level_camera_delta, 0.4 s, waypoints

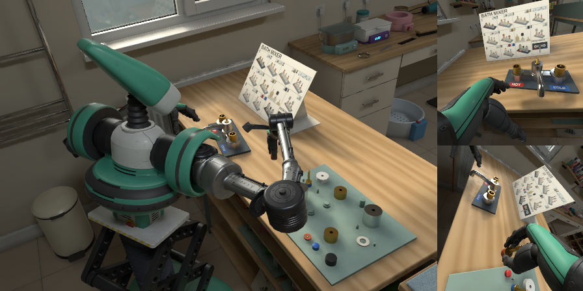R 117 798 1045, -1 100 -1, 5 1 100, 16, tips 15 30 124, 23 60 126, 6 62 125, -10 42 56, -22 42 51. L -219 853 1363, 36 89 -29, -70 5 -72, 96, tips 15 12 123, 21 -106 124, 4 -106 125, -13 -107 122, -28 -104 102. Base. Camera 927, -6 58 81, 100 10 0

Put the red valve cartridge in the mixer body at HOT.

R432493637501472500485t501509498i499495498m500496498r499500500l500500500 L500500500500500500500 B500500500
